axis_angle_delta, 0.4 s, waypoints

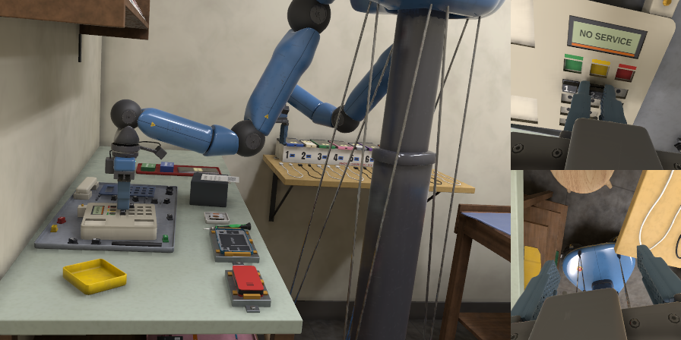R 567 -66 136, 0 0 -100, 0 -100 0, 94. L 187 665 58, 0 0 -100, 93 -37 0, 16. Base. Camera -1040 1138 441, 80 -57 -21, -56 -82 8

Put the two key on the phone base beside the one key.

right position: 0.0 0.0 0.0
left position: 0.0 0.0 -0.4; gripper: 2.6
base: 0.0 0.0 0.0
